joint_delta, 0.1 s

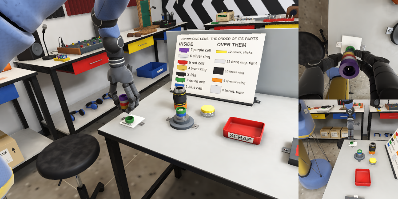R joints -47 140 36 129 -53 11 -90, 595 -273 82, 0 0 -100, -22 -98 0, 29, tips 0 -27 176, 15 25 177, -15 25 178. Torso joints 563. Camera -86 -674 468, 83 35 -43, 34 -93 -12

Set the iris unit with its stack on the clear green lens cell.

R498497500500503498499485t500512497i500492498m500490497
